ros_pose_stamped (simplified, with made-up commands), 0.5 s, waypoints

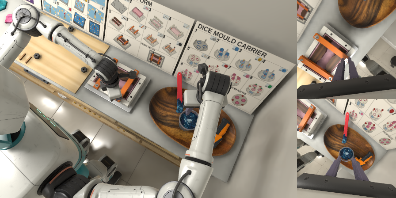R 515 -363 212, 0 0 -100, 63 -78 0, 45. L 395 -49 91, 0 0 -100, -57 -82 0, 14. Base. Camera 239 -361 962, 25 21 -94, 64 -77 0
right_pose: {position: {x: 0.5146, y: -0.3635, z: 0.2118}, orientation: {x: 0.943, y: 0.332, z: -0.001, w: 0.002}}
right_gripper: {position: 0.0448}
left_pose: {position: {x: 0.3954, y: -0.0491, z: 0.0915}, orientation: {x: 0.955, y: -0.296, z: 0.001, w: 0.000}}
left_gripper: {position: 0.0144}
base: {forward: 0.0000, left: 0.0000, turn_left: 0.000}

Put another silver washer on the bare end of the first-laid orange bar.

right_pose: {position: {x: 0.5147, y: -0.3633, z: 0.2121}, orientation: {x: 0.943, y: 0.332, z: -0.001, w: 0.002}}
left_pose: {position: {x: 0.3956, y: -0.0479, z: 0.0844}, orientation: {x: 0.955, y: -0.296, z: 0.001, w: 0.000}}
left_gripper: {position: 0.0113}
